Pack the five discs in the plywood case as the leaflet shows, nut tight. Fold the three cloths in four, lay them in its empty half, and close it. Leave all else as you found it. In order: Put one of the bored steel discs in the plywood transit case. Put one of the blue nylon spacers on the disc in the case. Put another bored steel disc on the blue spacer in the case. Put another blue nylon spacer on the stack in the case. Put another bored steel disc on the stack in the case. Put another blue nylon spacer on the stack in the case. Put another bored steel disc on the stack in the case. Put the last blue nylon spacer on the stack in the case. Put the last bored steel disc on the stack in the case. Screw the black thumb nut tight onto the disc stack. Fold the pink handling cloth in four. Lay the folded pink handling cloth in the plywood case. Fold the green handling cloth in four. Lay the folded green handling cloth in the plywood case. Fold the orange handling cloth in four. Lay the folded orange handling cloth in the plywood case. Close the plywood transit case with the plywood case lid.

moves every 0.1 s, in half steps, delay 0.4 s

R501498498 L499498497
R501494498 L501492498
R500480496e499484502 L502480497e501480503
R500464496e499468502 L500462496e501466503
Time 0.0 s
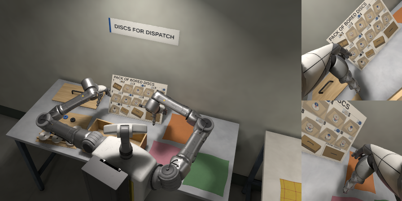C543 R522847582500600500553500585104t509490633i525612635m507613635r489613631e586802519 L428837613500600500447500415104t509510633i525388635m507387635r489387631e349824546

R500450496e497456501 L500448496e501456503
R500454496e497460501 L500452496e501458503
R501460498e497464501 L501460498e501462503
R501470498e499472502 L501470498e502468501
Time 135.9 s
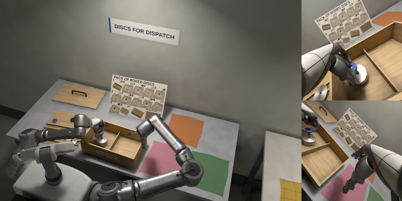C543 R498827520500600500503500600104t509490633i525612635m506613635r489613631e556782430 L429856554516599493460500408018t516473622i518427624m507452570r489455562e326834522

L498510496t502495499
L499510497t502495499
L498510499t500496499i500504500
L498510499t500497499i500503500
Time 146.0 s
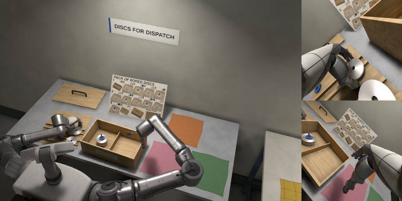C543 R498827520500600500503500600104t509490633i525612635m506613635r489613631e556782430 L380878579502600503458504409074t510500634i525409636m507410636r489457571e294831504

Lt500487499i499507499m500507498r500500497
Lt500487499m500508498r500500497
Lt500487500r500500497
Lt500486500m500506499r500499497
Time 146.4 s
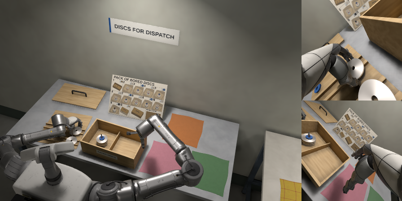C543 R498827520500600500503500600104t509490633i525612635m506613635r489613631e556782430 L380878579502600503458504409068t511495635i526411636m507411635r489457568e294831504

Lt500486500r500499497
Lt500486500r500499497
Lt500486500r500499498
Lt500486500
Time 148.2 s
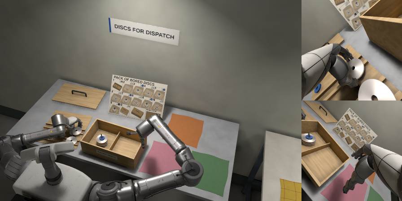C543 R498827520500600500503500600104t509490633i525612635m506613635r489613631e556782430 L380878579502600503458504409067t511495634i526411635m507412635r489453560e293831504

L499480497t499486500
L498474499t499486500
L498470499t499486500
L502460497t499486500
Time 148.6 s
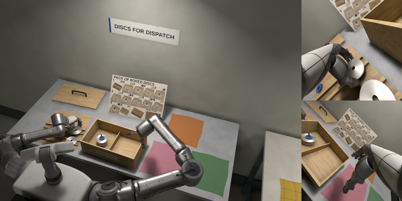C543 R498827520500600500503500600104t509490633i525612635m506613635r489613631e556782430 L380876579502600503458504409067t511495634i526411635m507412635r489453560e293830505

L511446493t499486500
L521436487499498502500t499486500
L534436480t499486500
L542438476500498500500t499486500
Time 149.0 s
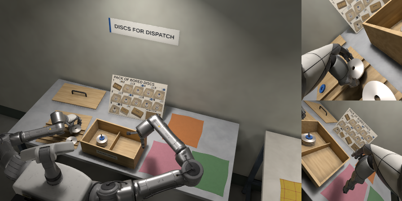C543 R498827520500600500503500600104t509490633i525612635m506613635r489613631e556782430 L379871579502600503458504409067t511495634i526411635m507412635r489453560e293827506

L545442473t499486500
L548448472t499486500
L552458470499498502500t499486500
L557468468t499486500e549494535
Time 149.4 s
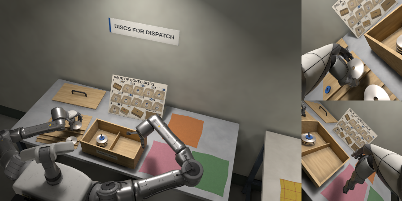C543 R498827520500600500503500600104t509490633i525612635m506613635r489613631e556782430 L385858576501600503459503409067t511495634i526411635m507412635r489453560e296823511

L562480469t499486500
L566488466t499486500
L567492464t498486500
L568496463t498486500
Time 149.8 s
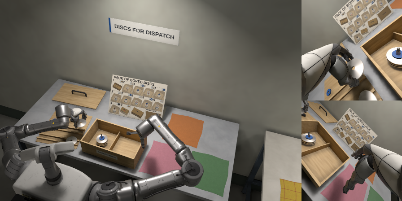C543 R498827520500600500503500600104t509490633i525612635m506613635r489613631e556782430 L396849570501600503460503408067t511495634i525411635m507412635r489453560e304821517

L569496464t498486500
L568498465t498486500
L567498464t498486500
L556506470t498486500
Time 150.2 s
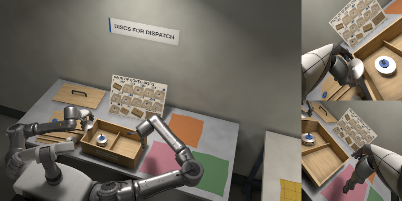C543 R498827520500600500503500600104t509490633i525612635m506613635r489613631e556782430 L410847564501600503460503408067t511495634i525411635m507412635r489453560e317824523

L539524476t498486500
L521534487t498486500
L506534494t498486500
L498522499t498486500
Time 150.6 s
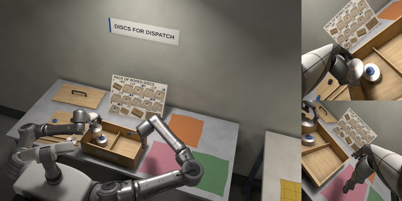C543 R498827520500600500503500600104t509490633i525612635m506613635r489613631e556782430 L424847557501600503460503408067t511495634i525411635m507412635r489453560e331827526

L497510498t498486500
Lt498486500m500506500
Lt498486500
Lt498486500
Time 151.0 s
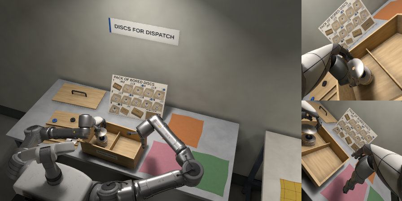C543 R498827520500600500503500600104t509490633i525612635m506613635r489613631e556782430 L429854555501600503460503408067t511495634i525411635m507412635r489453560e333832525

Lt498486500
Lt498486500
Lt498486500
Lt498486500
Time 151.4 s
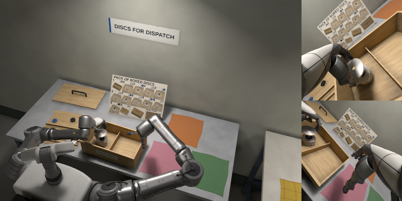C543 R498827520500600500503500600104t509490633i525612635m506613635r489613631e556782430 L429855555501600503460503408067t511495634i526411635m507412636r489453560e333832525

Lt498486500
Lt498486500
Lt498486500
Lt497486500
Lt497486500
Lt497486500
L497498498t497486500
L497502498501500498500t497486500e496496500
L497504498t497486500
L498506499t497486499
L498508499t497486499
L498508499t497486499
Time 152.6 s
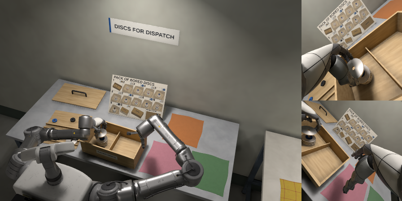C543 R498827520500600500503500600104t509490633i525612635m506613635r489613631e556782430 L428855555501600503460503408067t511495634i526411635m507412636r489453560e332832525

L497508498t497487500
L498508496t497487500
L499510497t497487500i500506500
L498510499t497486500
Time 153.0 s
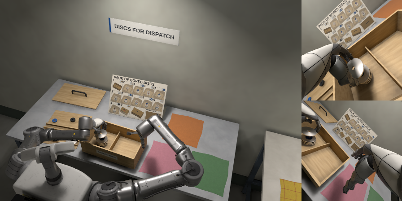C543 R498827520500600500503500600104t509490633i525612635m506613635r489613631e556782430 L428857555502600503460504408067t511495634i526411635m507412636r489453560e332832524

L498508499t497486500
L498508499t497486500
L498508499t497487500
L498508499t497487499
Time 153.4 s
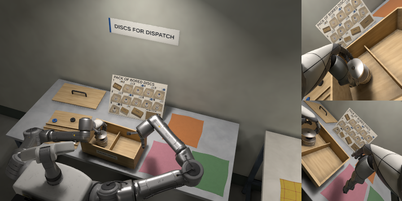C543 R498827520500600500503500600104t509490633i525612635m506613635r489613631e556782430 L428860555502600503460504408067t511495634i526411635m507412636r489453560e331834523

L499508497t497487499
L499508497t497487499
L497510498t497487500
L497508498t497487500
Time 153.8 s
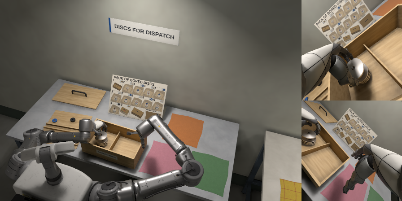C543 R498827520500600500503500600104t509490633i525612635m506613635r489613631e556782430 L428862555502600503460504408067t511495634i526411636m507412636r489453560e331835522

L498508499t497487500
L499506497t497486500
L499506497t497486500
L498502499t497487500
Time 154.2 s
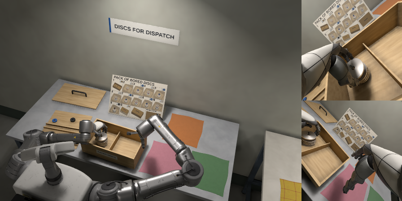C543 R498827520500600500503500600104t509490633i525612635m506613635r489613631e556782430 L428865555502600503460504408067t511495634i526411636m507412636r489453560e331836522

L498500499t497487500
Lt497487500
Lt497486500
Lt497486499m500507498
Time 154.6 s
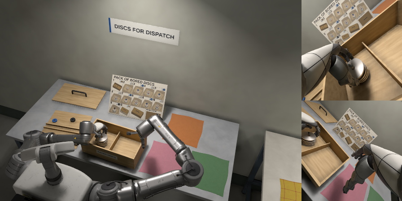C543 R498827520500600500503500600104t509490633i525612635m506613635r489613631e556782430 L429867555502600503460504408067t511495634i526411636m507412636r489453560e331837521

Lt497486499
Lt497487500
Lt498490500i499505500m500505499
Lt499497500i500502500m500502500
Lt500499500i500499500m500499500
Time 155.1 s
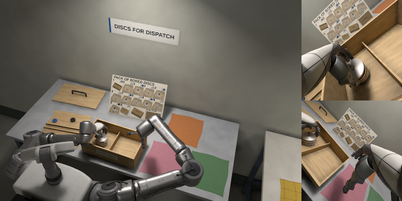C543 R498827520500600500503500600104t509490633i525612635m506613635r489613631e556782430 L429867555502600503460504408067t511495634i526411636m507412635r489453560e331837521

Lt500501500
Li500499500m500499500
Lt500501500i500499500m500499500
Lt500502500i500497500m500497500
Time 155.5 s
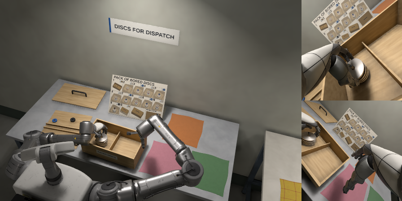C543 R498827520500600500503500600104t509490633i525612635m506613635r489613631e556782430 L429867555502600503460504408069t511496634i526411636m507411635r489453560e331837521

Lt499505500i500491500m500492500r500501503
Lt499507500i500488500m500488500r500503506
Lt499504500m500490500r500503507
Lt500501500i499496500r500502507
Lt500498500
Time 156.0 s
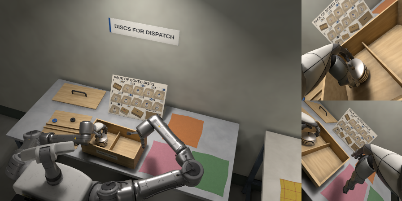C543 R498827520500600500503500600104t509490633i525612635m506613635r489613631e556782430 L429866555502600503460504408074t511498634i526408636m507408635r489453560e331837521

Lt500498500r500500503
Lt500498500
hold
hold
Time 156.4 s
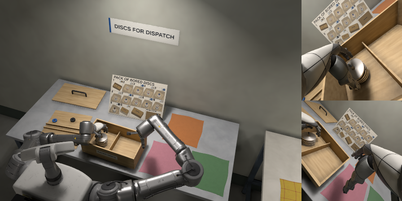C543 R498827520500600500503500600104t509490633i525612635m506613635r489613631e556782430 L429867555502600503460504408090t510503634i526397636m507397635r489457569e331837521

L498494499
L498464499
L498430499
L498412499e509454528
L497418498
L497446498
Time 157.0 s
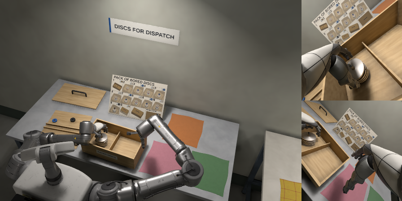C543 R498827520500600500503500600104t509490633i525612635m506613635r489613631e556782430 L428866555502600503460503408088t510501634i525397636m507397635r489457571e331836522

hold
L500496500500502500500
hold
hold
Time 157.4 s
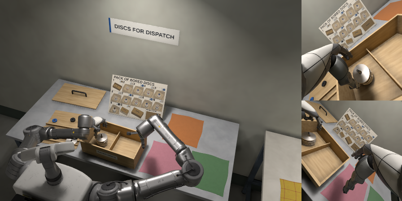C543 R498827520500600500503500600104t509490633i525612635m506613635r489613631e556782430 L428849555502600504460504408088t510501634i525397636m507397635r489457571e333828526

hold
Lt500501500i499498500m499506499
Lt499504500i496495500m498529491
Lt499507500i493493499m499550468
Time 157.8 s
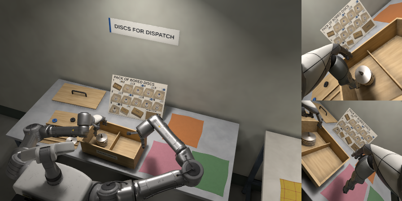C543 R498827520500600500503500600104t509490633i525612635m506613635r489613631e556782430 L428848555502600503459504409088t510501634i525397636m507397635r489457571e333828527

Lt499507499i493494498m501545452
Lm502523458
Lm501506478
Lt500501500i499499500m500501493
hold
